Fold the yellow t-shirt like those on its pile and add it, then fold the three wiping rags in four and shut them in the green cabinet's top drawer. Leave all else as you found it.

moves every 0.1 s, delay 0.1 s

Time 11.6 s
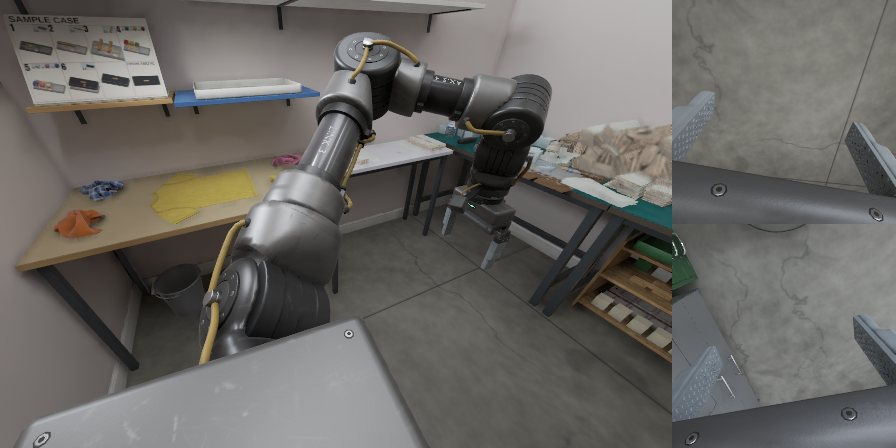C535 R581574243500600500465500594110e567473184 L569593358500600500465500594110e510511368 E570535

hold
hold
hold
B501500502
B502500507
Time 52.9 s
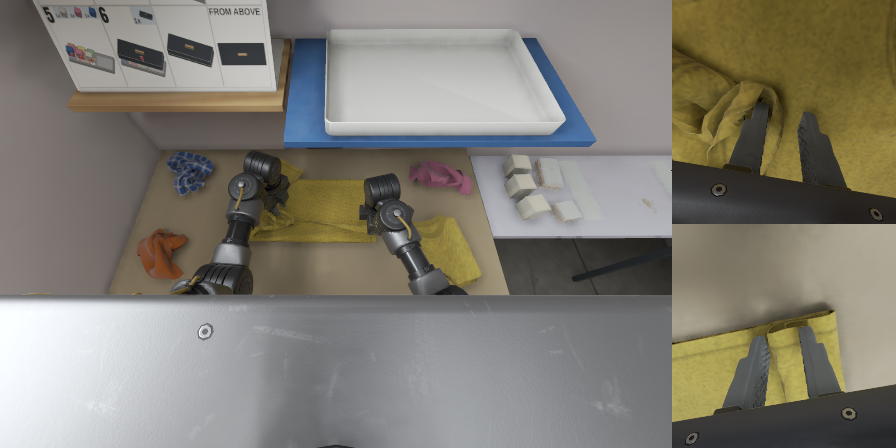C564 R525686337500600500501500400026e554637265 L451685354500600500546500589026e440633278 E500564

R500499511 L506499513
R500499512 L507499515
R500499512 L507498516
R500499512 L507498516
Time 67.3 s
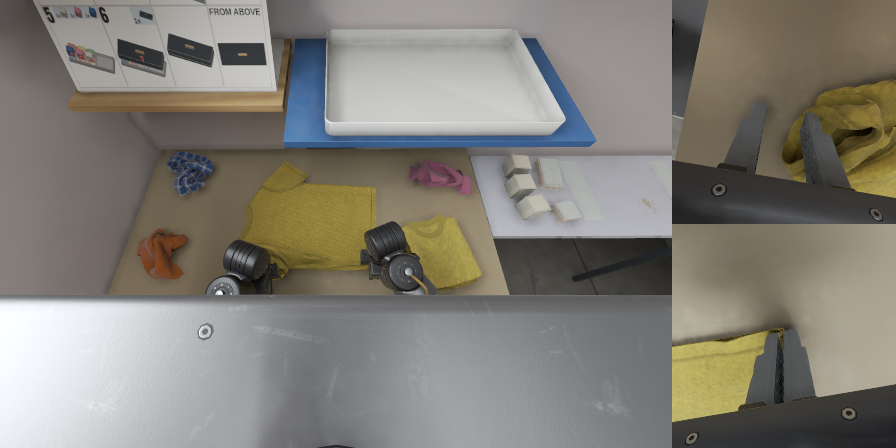C564 R525687304500600500500500400003e569641241 L450687292500600500482500598030e429639217 E500564

L507497485500499500500
L500489491502495500500
L492479498504490500500
L487473504505487499500
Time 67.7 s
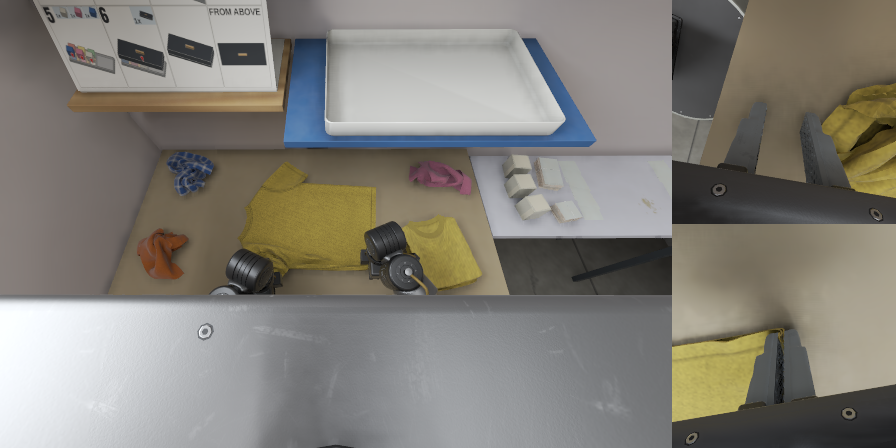C564 R525687304500600500500500400003e569641241 L452684287500600501478499598030e426637213 E500564

L487473505505487499500
L492482503
L496491501501496500500
hold
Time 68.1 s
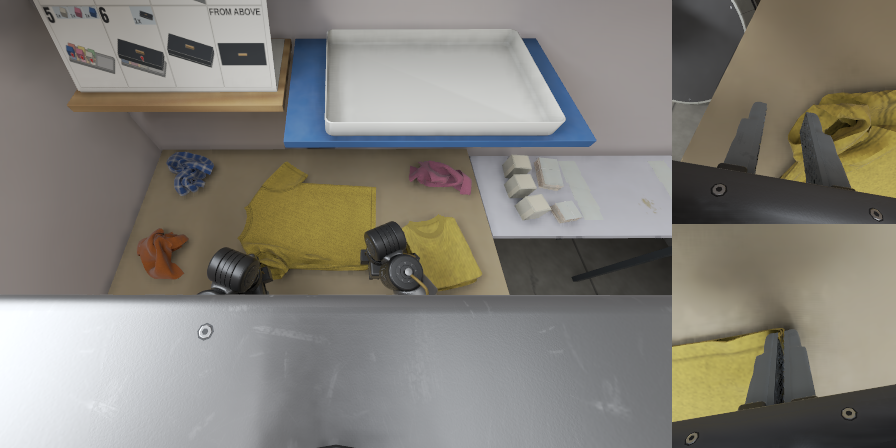C564 R525687304500600500500500400003e569641241 L448676288500600507466494594030e426637212 E500564

hold
hold
L499500503500493500506
L497500507500486499500
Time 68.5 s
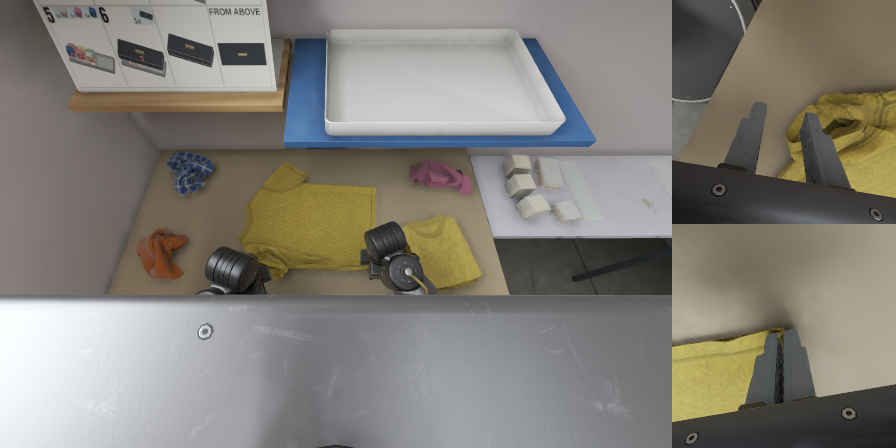C564 R525687304500600500500500400003e569641241 L447675288500600506464494593030e426637212 E500564

L496500509500481499500
L496500509500481499500
L497500508500483499500
L498500505500489499500
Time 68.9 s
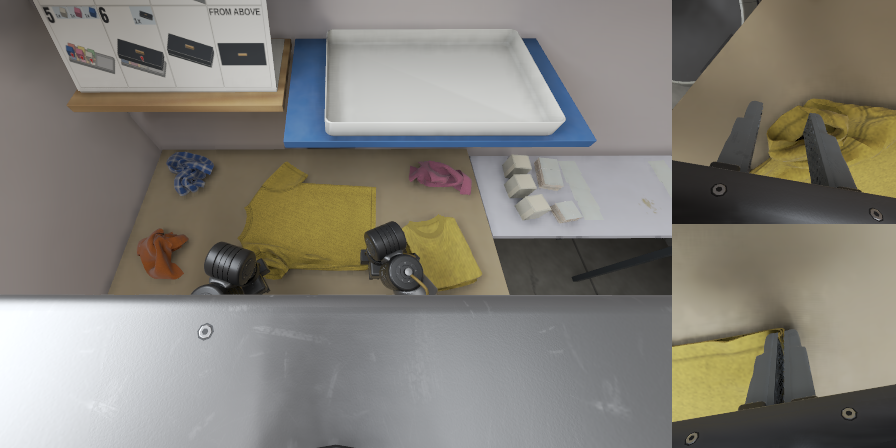C564 R525687304500600500500500400003e569641241 L446675291500600506444495583036e426638214 E500564

hold
hold
hold
L498499505500507501520
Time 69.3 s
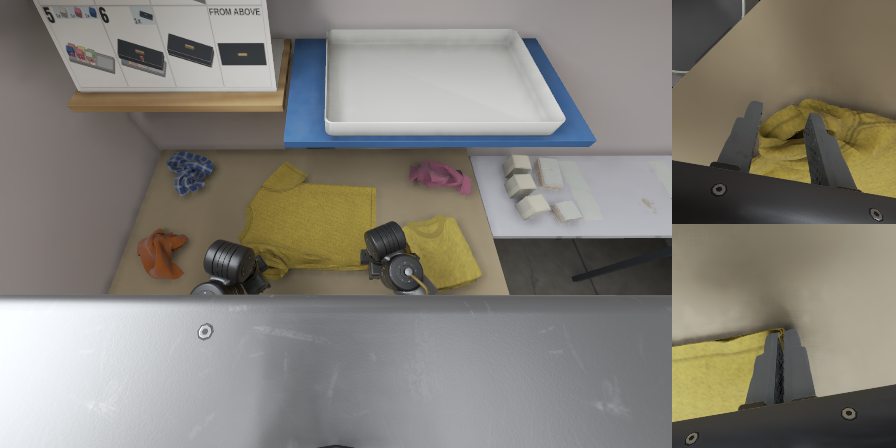C564 R525687304500600500500500400003e569641241 L446675292500600506438495579036e427638215 E500564

L496499510500514501500
L495499514499518501500
L495499514499519501500
L495499514499519501500
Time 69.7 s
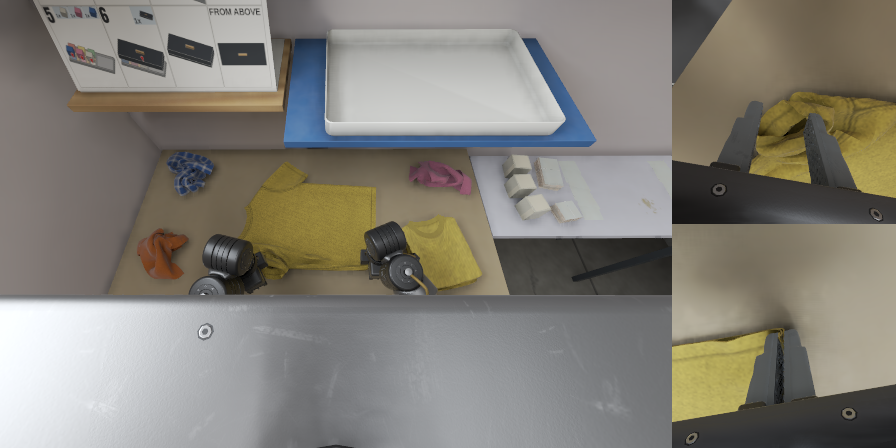C564 R525687304500600500500500400003e569641241 L444675296500600505455495589038e429639219 E500564

L495499514499519501500
L494499514499518501500
L495500514499518501500
L497503510499514501500
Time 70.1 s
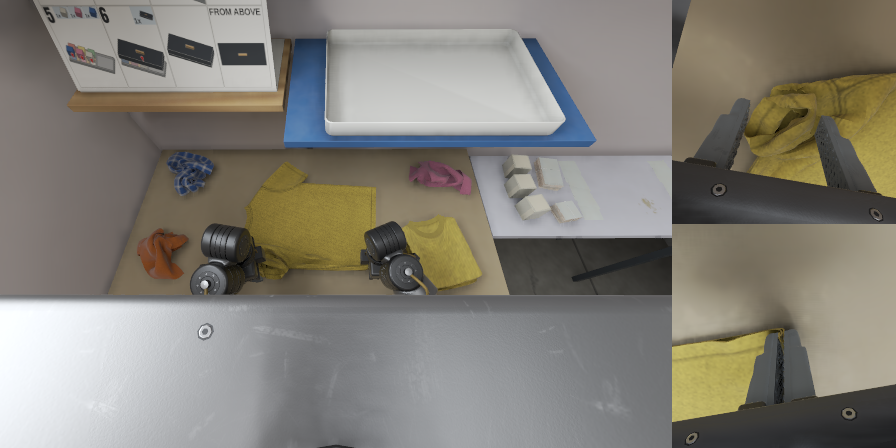C564 R525687304500600500500500400003e569641241 L442675302500600504478496597056e432640225 E500564

L499506506498510501500
L499508502497507501500
L499509502497506500500
L500511501498504500500
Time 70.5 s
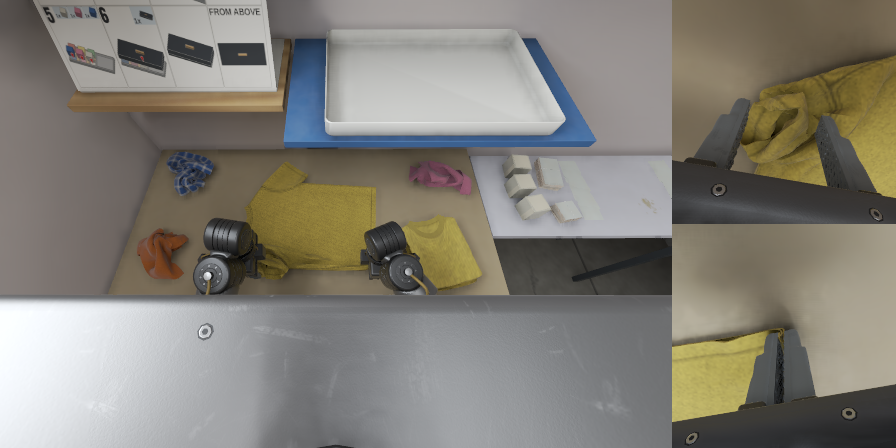C564 R525687304500600500500500400003e569641241 L442678303500600501490499599056e433641228 E500564

L500512501
L500513500
L500512500
L500508500
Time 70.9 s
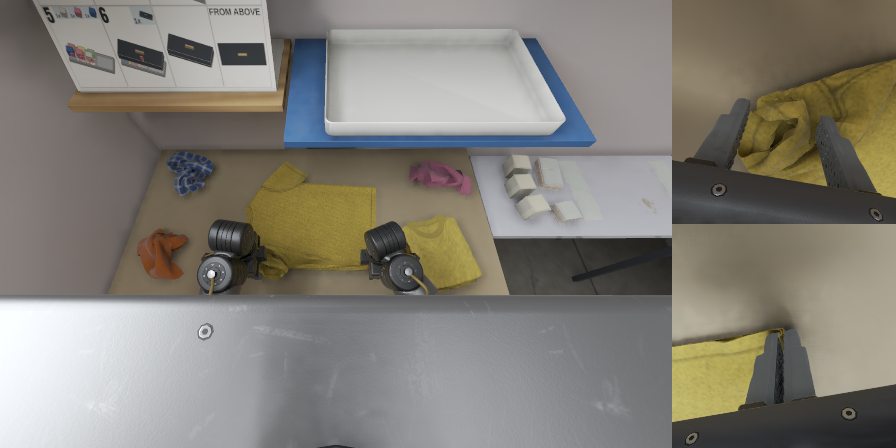C564 R525687304500600500500500400003e569641241 L442682304500600500491500600056e433641228 E500564

hold
L500501500
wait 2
L500503501
L500506503
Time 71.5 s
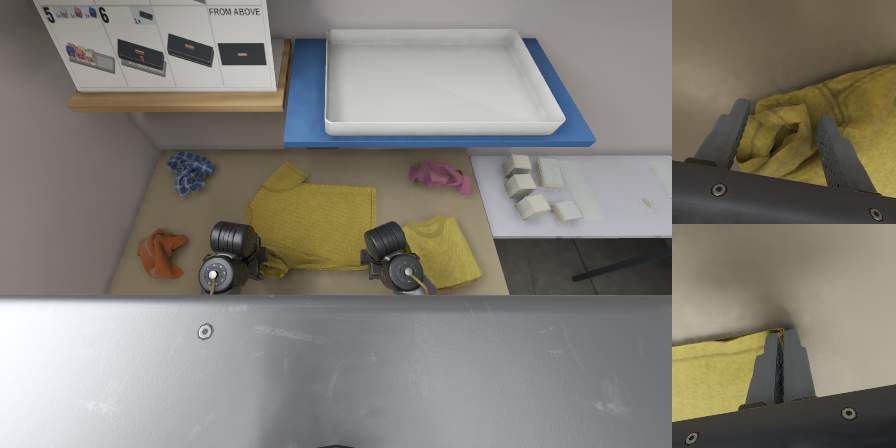C564 R525687304500600500500500400003e569641241 L442683304500600500491500600056e433641227 E500564

hold
hold
L500500500
hold
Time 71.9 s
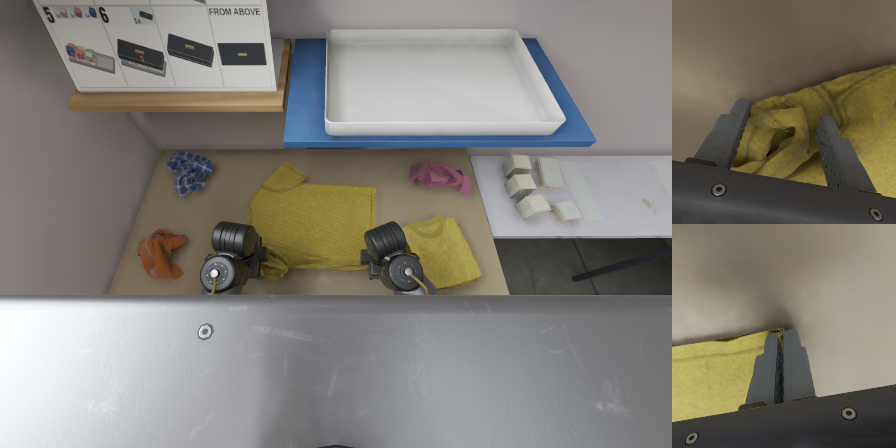C564 R525687304500600500500500400003e569641241 L442685304500600500491500600056e433641228 E500564

hold
L500500500500500500460
L500500500500500500460
L500500500500500500460
L500500500500500500460
L500500500500500500490
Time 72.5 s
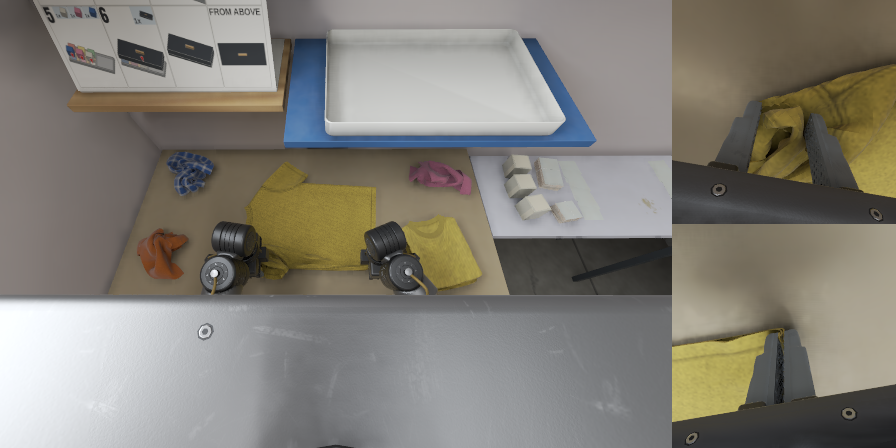C564 R525687304500600500500500400003e569641241 L442685304500600500491500600031e433641228 E500564

L500500500500500500492
L500500500500500500495
hold
hold
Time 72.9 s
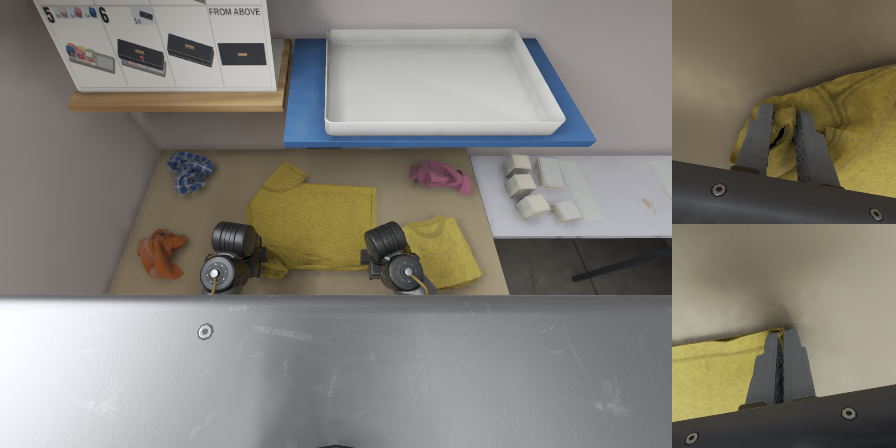C564 R525687304500600500500500400003e569641241 L442685304500600500491500600013e433641228 E500564

hold
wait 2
L500496496500498500500
L500492493500496500500
L499489490500494500500
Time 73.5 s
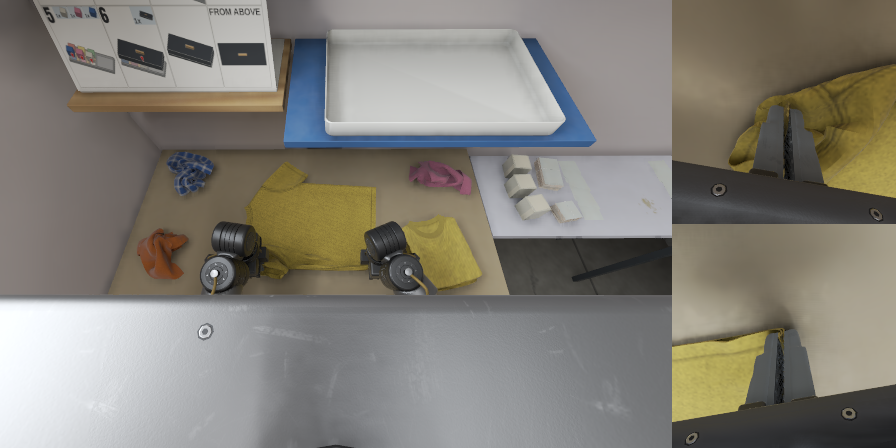C564 R525687304500600500500500400003e569641241 L442684304500600500489500599004e432641227 E500564

L499489490500494500500
L499489490500494500500
L500489491500494500500
L500492488500492500500
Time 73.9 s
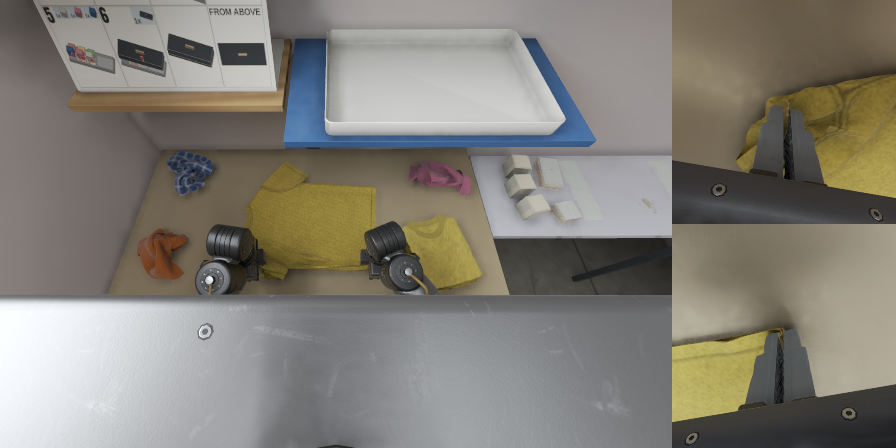C564 R525687304500600500500500400003e569641241 L441680300500600501482499598004e432640224 E500564

L500496485500490500500
L501499482500489500500
L501499482500489500500
L501499482499489500500
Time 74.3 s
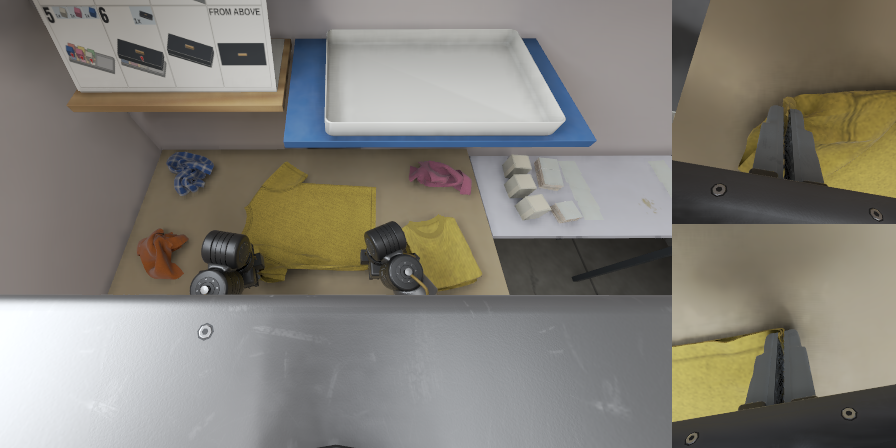C564 R525687304500600500500500400003e569641241 L442678295500600501470499595004e430639218 E500564

L501499483499490500500
L501500488500493500500
L500500494500497500500
L500500499
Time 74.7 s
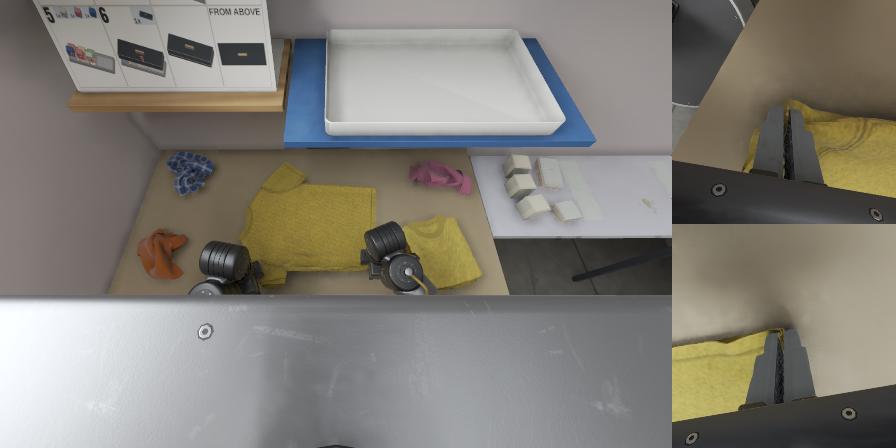C564 R525687304500600500500500400003e569641241 L442678289499600501459499591004e428638214 E500564

hold
hold
hold
hold
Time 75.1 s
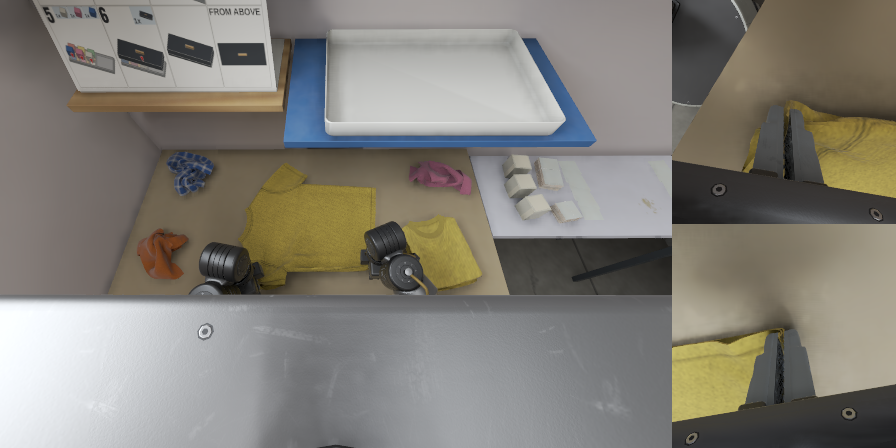C564 R525687304500600500500500400003e569641241 L442678289500600500459500591004e428638214 E500564

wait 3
R500498501 L500496505500502500500
R500496502 L500491509501503500500
R500494504 L501487514502505500500
R501494506 L501487515502506500500
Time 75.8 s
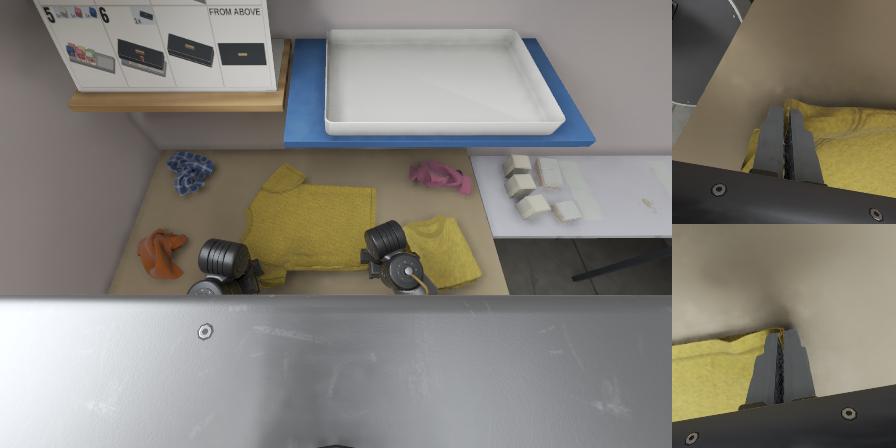C564 R525686305500600500500500400003e569641242 L442676291500600501462499592004e429638216 E500564

R501493506501501500500 L501486518504507500500
R501492506 L500485519505507500500
R500492506 L501484521508508501500
R500492507501500500500 L501484522509508501500
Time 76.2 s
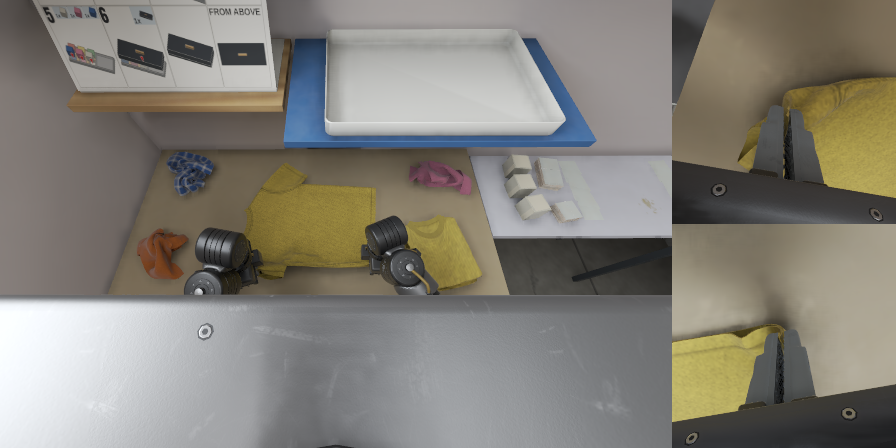C564 R526683307500600501500501400003e569641243 L442671298500600506470494595004e430639221 E500564

R500492508502500500500 L501485524510509501500
R501492508502501500500 L501485525511509501500
R501493509502501500500 L501486526511510502500
R501494508502501500500 L501488526510510502500
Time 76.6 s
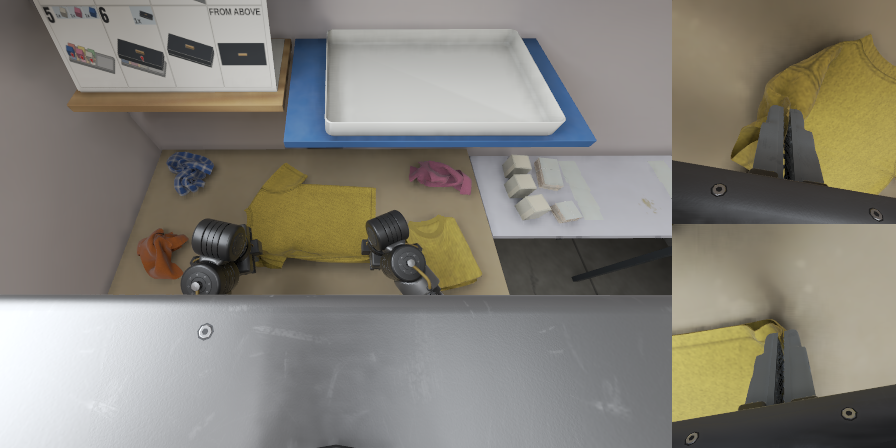C564 R526680310500600503499503400003e569641246 L443665307500598519482481596004e429640225 E500564

R500494509 L501491527507510502500
R501495509501501500500 L501494528504510503500
R501498510 L502500528502511503500
R501501509 L502506528499511503500
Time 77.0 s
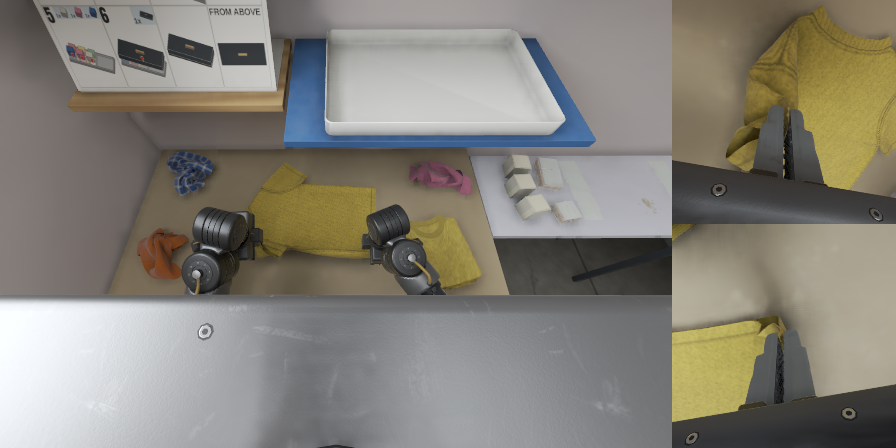C564 R526678314500600505498505400003e568641249 L443662319499596527497473596004e428641234 E500564

R500504508499501500500 L502512527495510502500
R500504508 L501515527493510502500
R500505509498501500500 L501518526491510502500
R501506509 L501519525490510502500
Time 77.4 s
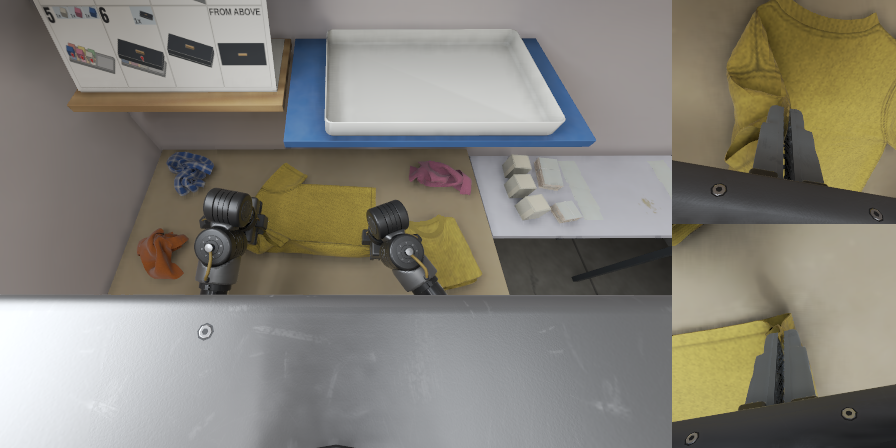C564 R526680317500600504497504400003e566641250 L444667327500598521509479597004e432641243 E500564

R501507508498501500500 L501520524490510502500
R500507507498501500500 L501520523491509501500
R500506507 L501519522492508501500
R500506506499500500500 L501518521493508500500
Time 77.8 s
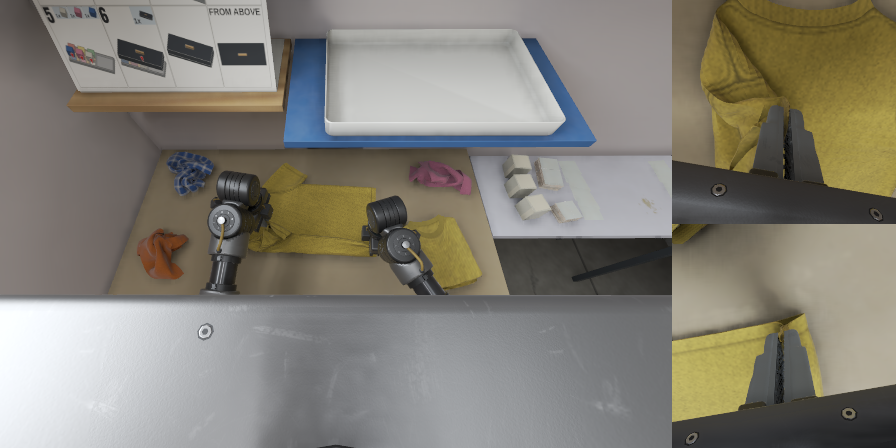C564 R526682320500600501496501400003e563640252 L444674336500600508521492597004e436640256 E500564

R501506506499500500500 L501518519495507500500
R501506505 L501518517496507500500
R500506505 L501516514498506501500
R500505504500501500500 L500513512499505500500
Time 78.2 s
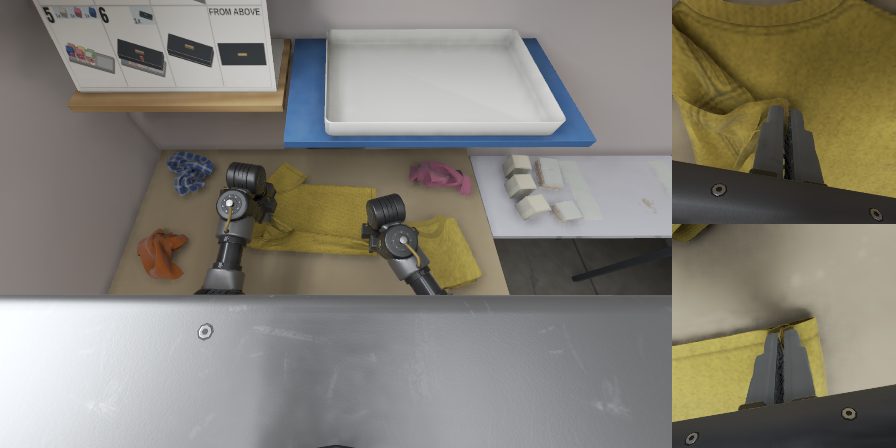C564 R526685322500600500496500400003e561640254 L444682344500600501531499595004e437637267 E500564

L500508508500503500500
hold
hold
hold
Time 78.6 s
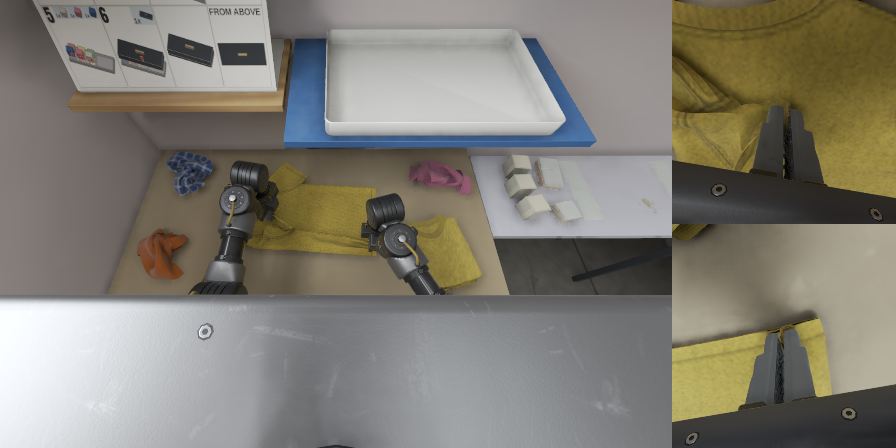C564 R526686323500600500495500400003e561640254 L444684346500600501534499594004e437636269 E500564

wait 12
R500500501500500500525 L500500501500501500524
R500500503 L500501503
R500500507 L501501506500500500500
R500501510 L502502510
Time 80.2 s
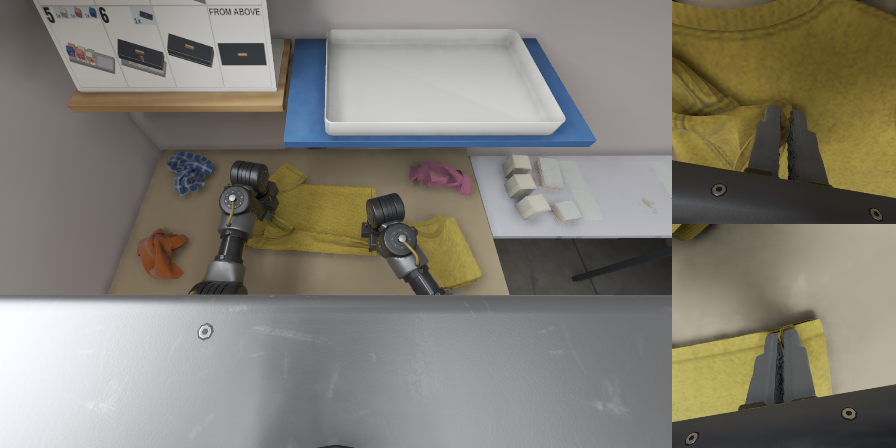C564 R526686323500600500495500400008e561640254 L444684347500600501535499594015e437636269 E500564

R500501511 L502502512
R500501511 L502503512
R500500513 L503501512
R500500514 L503500513
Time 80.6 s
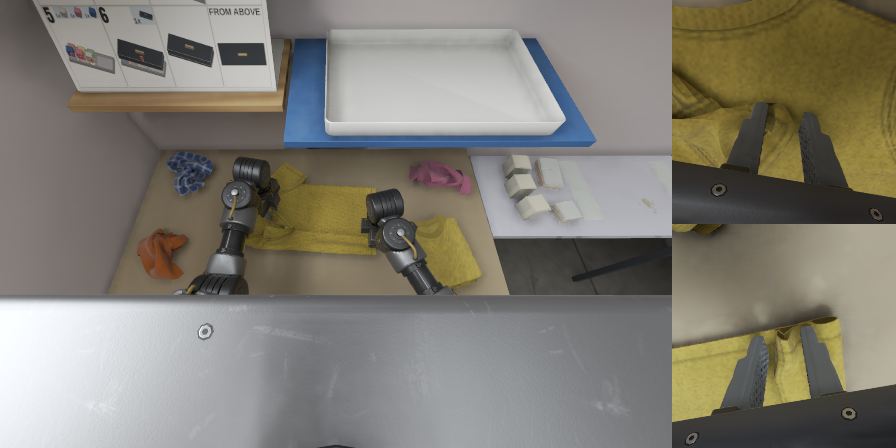C564 R527686327500600500495500400028e559640257 L445685350500600500534500594028e437635273 E500564

R500499514 L503500513
R501500513 L502500513
R501499514 L503500513
R501500514 L503499513
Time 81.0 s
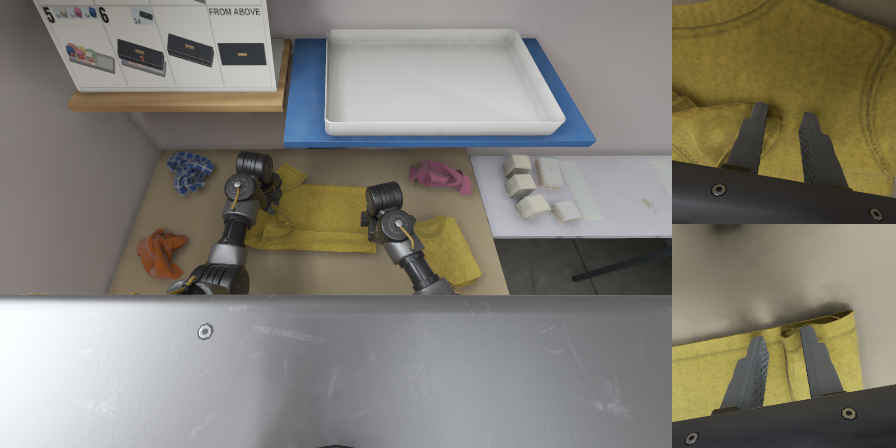C564 R527686332500600500495500400028e557639261 L446685355500600500534500594028e438633278 E500564

R500500514 L503500513
R500499514 L502499513501500500500
R502493512503500500500 L500493512505497500500
R503485512506500500500 L497485511509494499500
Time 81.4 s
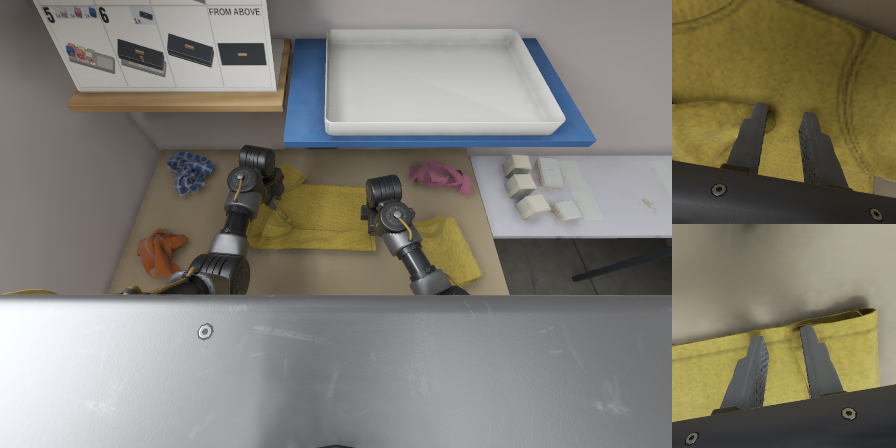C564 R527686337500600500495500400028e555637265 L447685360500600501534499594028e438631283 E500564

R504480510509500500500 L495479510512491499500
R504478510509500500500 L494478509512491499500
R504479510509500500500 L495479509513491499500
R503481510508500500500 L495481510512492499500
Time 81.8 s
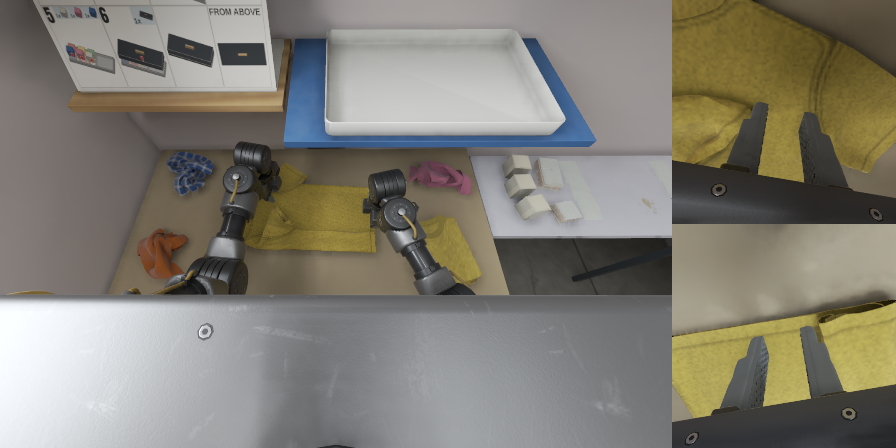C564 R528679342500600509495509401028e558637266 L446679364500599514525487596028e436632280 E500564

R502487506506500500500 L497487506508494499500
hold
hold
hold
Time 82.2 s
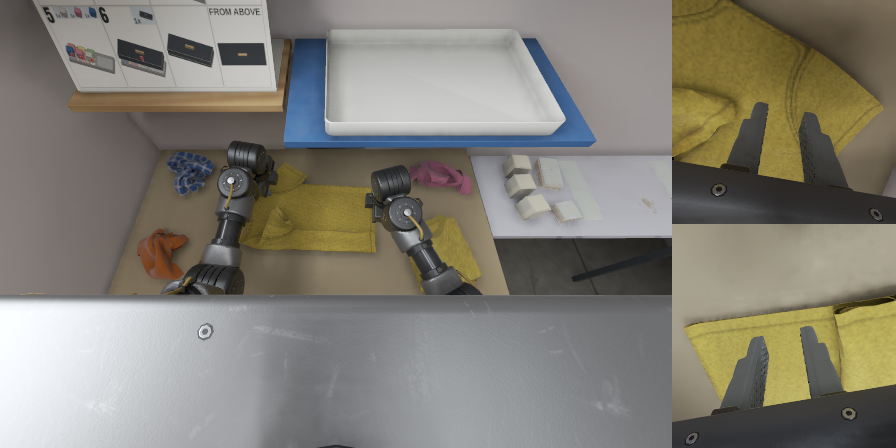C564 R529674344500598517495517402028e561637266 L444673367500597525517476595028e435633277 E500564

hold
hold
R500502506499500500512 L502502507500494496512
R500503512497500500500 L504503513499487493500
R500503517496500500500 L505504518499482490500
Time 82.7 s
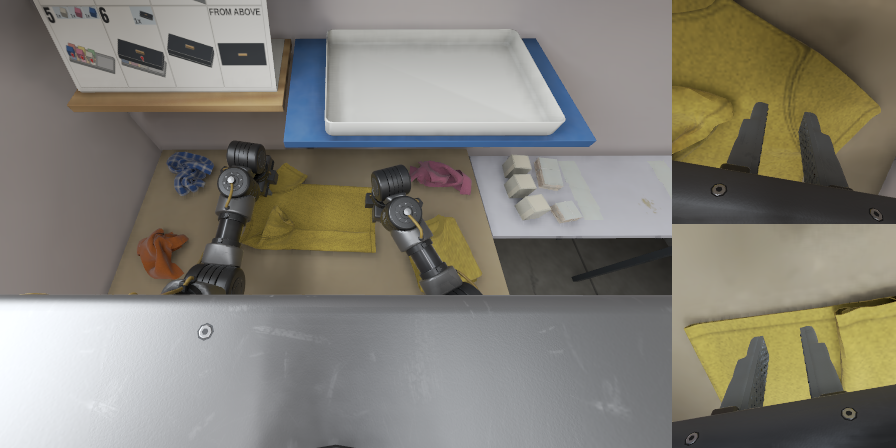C564 R529675345500599517495517402028e561637267 L445674368502597525512475596034e435633278 E500564

R499504518496500500500 L506504518499482489500
R499503517497500500500 L505504517500482489500
R500503516497500500500 L506503517500481489500
R500503516497500501500 L505502517499481490500
